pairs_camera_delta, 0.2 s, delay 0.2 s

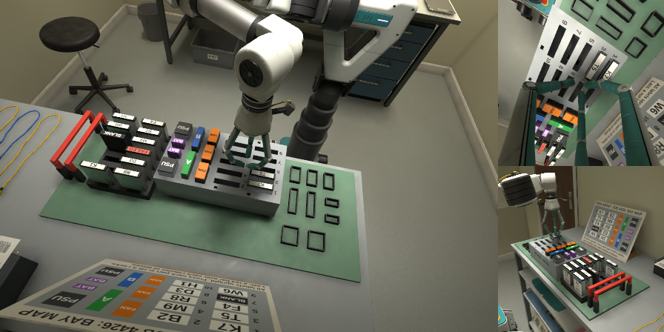R -6 -11 680, -10 56 82, -17 81 -57, 20, tips 0 -21 198, 11 8 197, -12 8 198. Base. Camera 1538, 10 -55 -83

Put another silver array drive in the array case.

position x=-109 y=-55 z=+22 rotation rx=+0.2 ry=-0.1 rz=+0.1 grip=+9 thumb thumb_x=+0 thumb_y=+0 thumb_z=+2 index index_x=+7 index_y=+2 index_z=+2 middle middle_x=-6 middle_y=+2 middle_z=+2 | base forward=+0 left=+0 turn_left=+0.0
